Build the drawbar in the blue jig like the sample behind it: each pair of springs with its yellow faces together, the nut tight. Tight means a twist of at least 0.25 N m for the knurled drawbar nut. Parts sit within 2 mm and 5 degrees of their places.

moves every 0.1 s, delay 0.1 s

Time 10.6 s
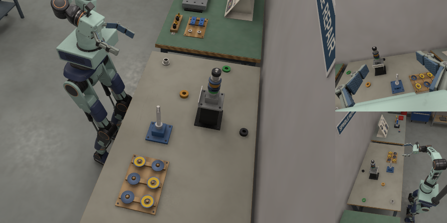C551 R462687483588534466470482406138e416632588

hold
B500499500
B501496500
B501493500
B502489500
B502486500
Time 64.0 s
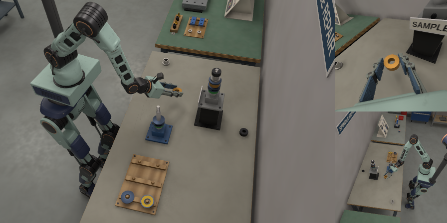C551 R510777508572556540550499413047e433653475

R481462465
R481462463500501500500
R482464463
R483466460500501501500
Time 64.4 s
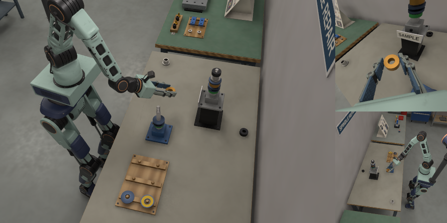C551 R502760493572556540549498413047e415641479

R483471458501501501500
R482479455501502501500
R482487454500503501500
R485494463500503501500
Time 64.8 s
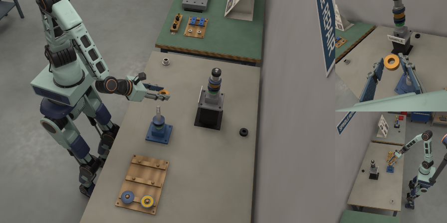C551 R494748475572557539547499412047e404637483

R490499476
R495501488500501500500
hold
hold
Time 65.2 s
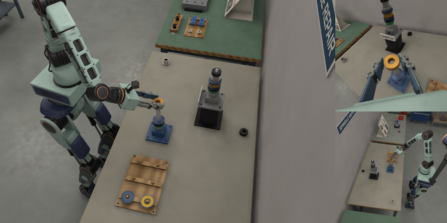C551 R489747463573558537545500411047e403637480

hold
R500503500
R500507500
R501513500
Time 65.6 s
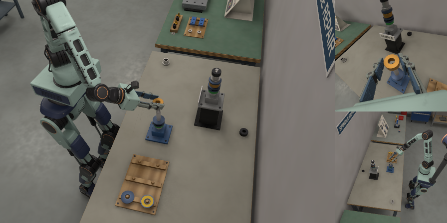C551 R489747463573558536545500411047e403637480

R500519499e505508483
R500525499e507512478
R500530499
R500534500
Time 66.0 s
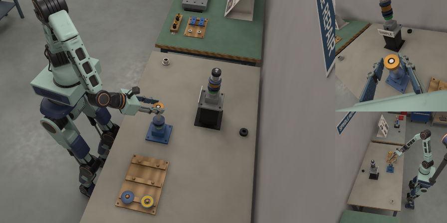C551 R490756463573558537545500411047e406641473

R500535500
R500526500
R500515500500500500525
R500507500
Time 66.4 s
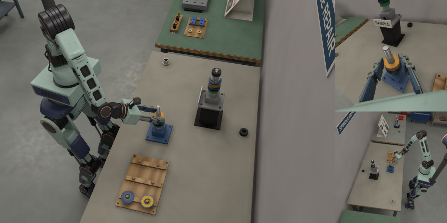C551 R490770463573557537545500411047e411649462

hold
R499501500
hold
hold
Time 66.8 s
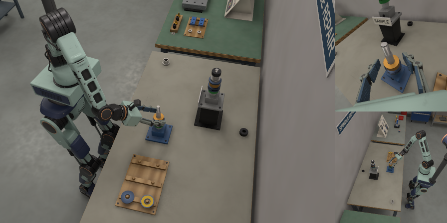C551 R489772463573557537545500411072e412650461

hold
R492499496
R484499490500501500500
R477500478500504500500
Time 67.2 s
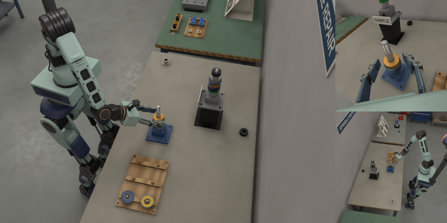C551 R487771462573558537545500411072e412650461

R475502467501507500500
R481505456502511501500
R490508450502514501500
R495510446501516501500
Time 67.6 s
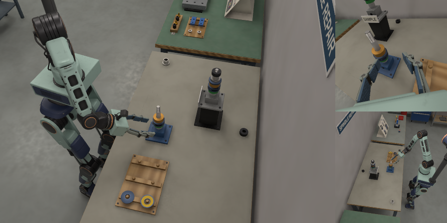C551 R479773446577558528532502405072e407651457

R496510446500517501500
R496510446500517501500
R496510445500518500500
R497511446500518500500
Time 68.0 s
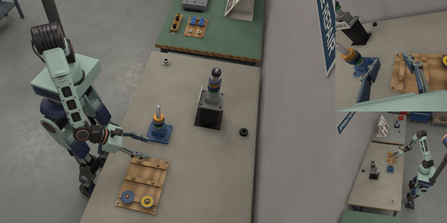C551 R477777422581558509508503400072e405656451

R497511445499518500500
R497512446498517500500
R497513446498517500500
R497514448498516500500
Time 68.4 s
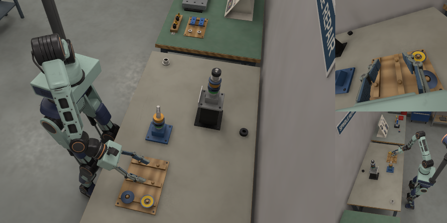C551 R476783397580558487482503402072e405662444

R498514452498514500500
R500511463498511499500
R501508477498507499500
R501504489498504500500
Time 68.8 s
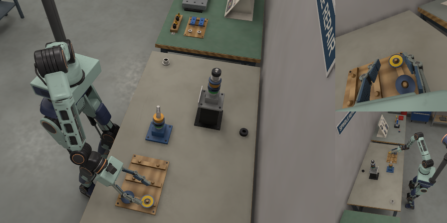C551 R476789379577557472465501406072e406670439

hold
hold
hold
R506507497
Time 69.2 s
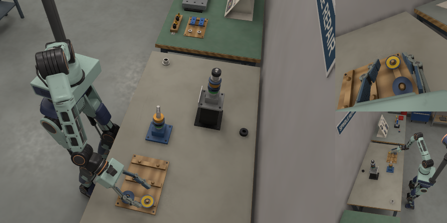C551 R476789377576557470463500407072e407672438

R512515495
R510517496
R504513498500500500460
R500507499500500500460
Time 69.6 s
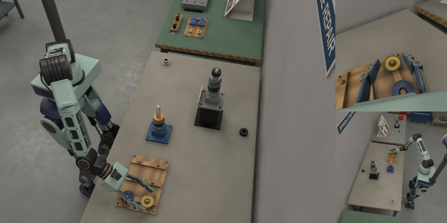C551 R479795376576557470463500407072e410676436

R500503500500500500460
R500501500500500500460
R500501500500500500460
R500501500500500500490
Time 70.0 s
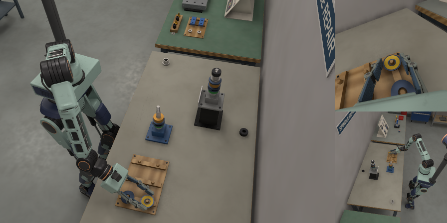C551 R479796376577557470463500407055e410678435

R500501500500500500490
R500501500500500500490
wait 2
R500493501
R500485504500499500500
R502474514499494500500
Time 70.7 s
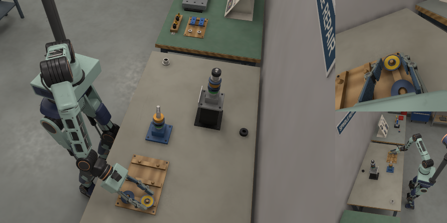C551 R479795376577557470463500407054e410677435

R504468525499489501500
R505468536499485501500
R506470544500483500500
R507470547500482500500
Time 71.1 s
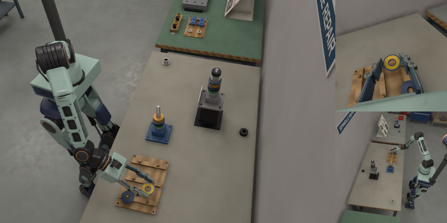C551 R480783386579557480477498403054e408666442

R507470548500481500500
R506471548500482500500
R506471548500483500500
R507471548500483500500
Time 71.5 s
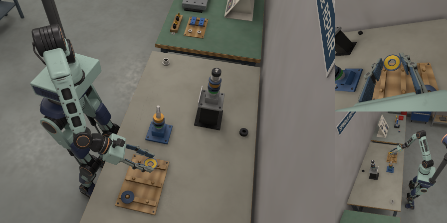C551 R483770407582557501503497400054e406656451

R507470549501484500500
R506471549501486500500
R506473550501487499500
R507476550501488499500
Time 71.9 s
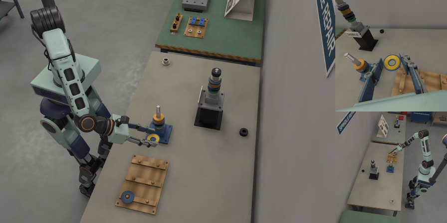C551 R485757428580558519525497403054e405646463

R507479550502489500500
R507485551502491500500
R507491550502493500500
R505497540501495500500
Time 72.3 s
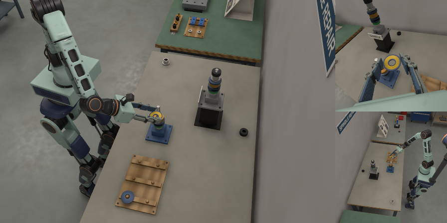C551 R488748450576557532539499408054e403640474

R503501527501496500500
R502501513
hold
hold
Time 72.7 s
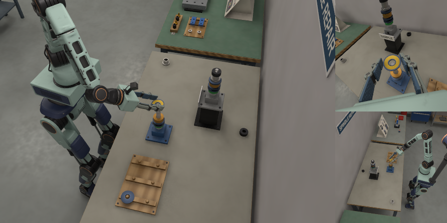C551 R489748463574557536544500410054e403638479

hold
hold
R500504500
R500509500
R500514500
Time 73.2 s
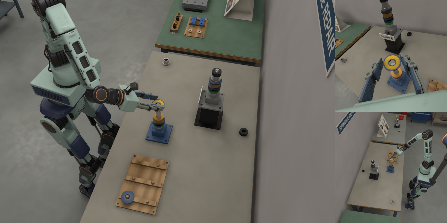C551 R489748463574557536544500410054e403638478

R500518500
R500521500
R500523500
R500525499
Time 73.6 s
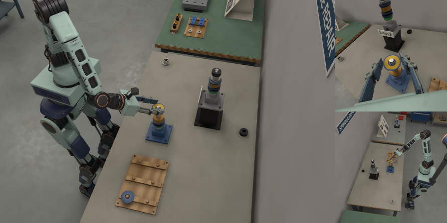C551 R489756463574556537544500410054e407641472

R499526500
R499520500
R500513500500501501517
R500507500
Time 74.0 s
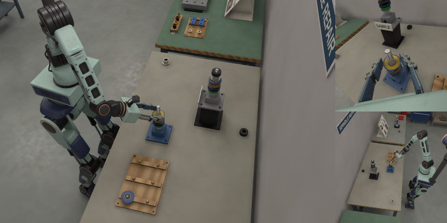C551 R489766463574556537544500410054e411647465

R500503500
hold
hold
hold
R492499496
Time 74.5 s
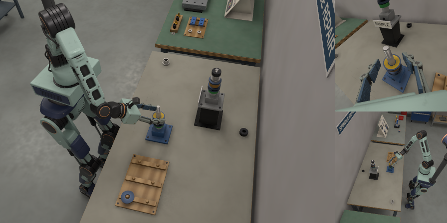C551 R489768463574557536544500410072e411648464

R483499490
R474500480500503500500
R470502469500508500500e482501491
R473505460500512500500
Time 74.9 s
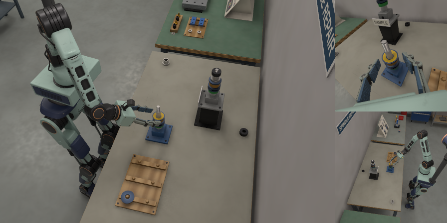C551 R482768458575557534542500409072e408647463

R477509452501516500500
R480512450501517500500
R481514450500518500500
R481514450500519501500
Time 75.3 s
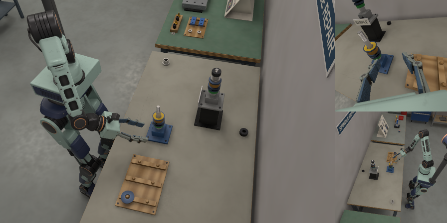C551 R472771438580557518521501402072e402650456

R482515450500518501500
R482515450499518501500
R482516450499518500500
R483515450499517500500
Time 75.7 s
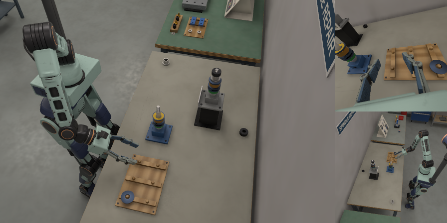C551 R464778416582558496494501400072e399655449

R484515449499516500500
R486515450499515500500
R489515454499513500500
R492512464499510500500
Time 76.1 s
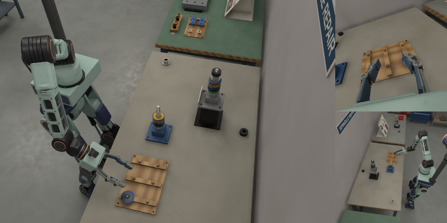C551 R457785394579557476471501404072e398663442

R496508477499507501500
R499504489
R500500497500501500500
hold
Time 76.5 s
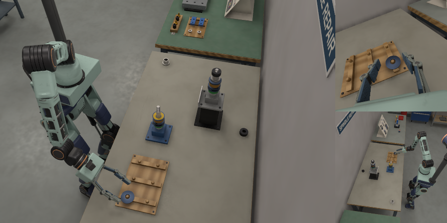C551 R455789382575557468461500408072e398667439

hold
R505505499
R508510497
R509514496
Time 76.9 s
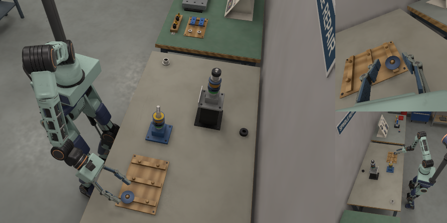C551 R456790382575557468461500408071e398668438

R508514496
R505512499
R502508499500500500460
R500504500500500500460
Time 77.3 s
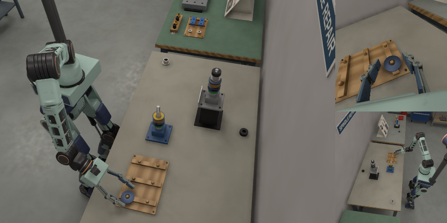C551 R459796381575557468461500408072e400673435

R500502500500500500460
R500501500500500500460
R500500500500500500490
R500500500500500500490
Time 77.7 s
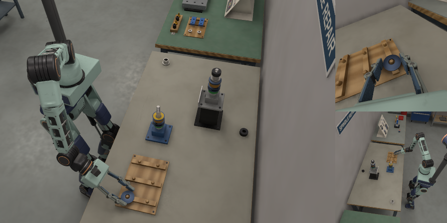C551 R459797381576557468461500408055e401674434

R500500500500500500490
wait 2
R500493501
R501485504499499500500
R505475513499494501500
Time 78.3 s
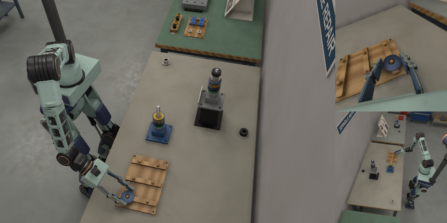C551 R459796381576557468461500408054e400673435

R509469524500489501500
R513469535500485501500
R516471542500483500500
R517471545500482500500
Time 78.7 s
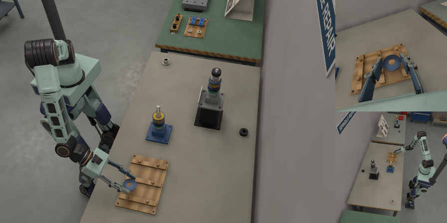C551 R462784391578558478474499403054e400663443

R517471545500481501500
R517471545501481501500
R517471544501482500500
R517471545501483500500
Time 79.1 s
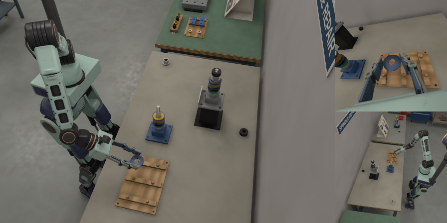C551 R470771410581559500501498400054e401653453

R518471546500484500500
R518472545500486499500
R517473545501487499500
R518475546501488500500
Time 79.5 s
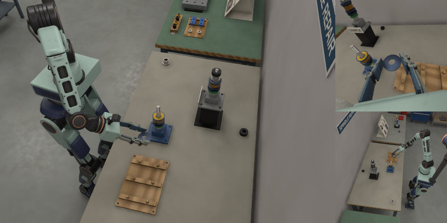C551 R477758430579559518524498403054e402645464

R519479547501489500500
R519485548501491499500
R518491546502492499500
R514496537501494499500
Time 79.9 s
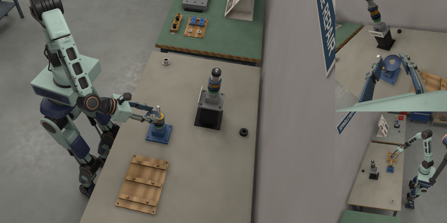C551 R485749451575559531539499408054e402639476

R510500524501497499500
R505501512
R501501503
hold
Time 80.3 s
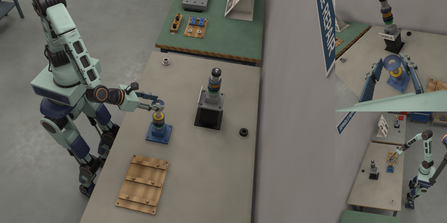C551 R489748463574557536544500410054e403638479

hold
R500504500
R500508500
R500512500
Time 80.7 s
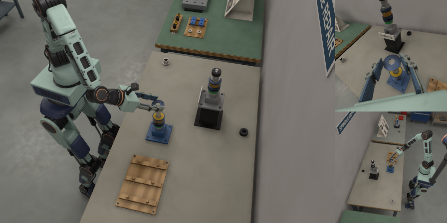C551 R489749463574557536544500410054e404638478

R500515500
R500517500
R500517499
R500516499
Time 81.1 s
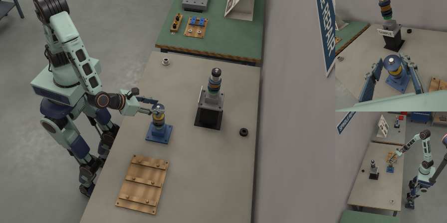C551 R489756463574557536544500410054e406641474

R499514500
R500514500
R500516500
R500514500
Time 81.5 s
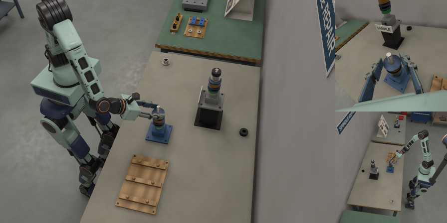C551 R489763463574557536544500410054e409644468

R500509500500500500517
R499505500
R499503500
hold
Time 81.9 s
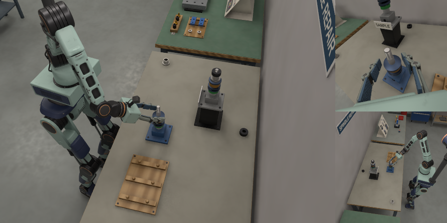C551 R489767463574557536544500410071e411647465

hold
hold
R494499497
R485498495
R475495498500497500500
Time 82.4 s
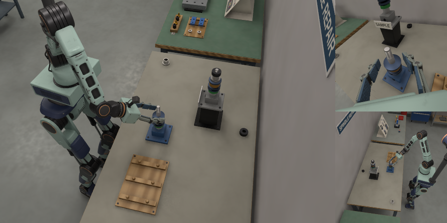C551 R488767462574557536544500410072e411647465

R469492506501494500500
R471490520502491500500
R477490535502489500500
R486493546502488501500
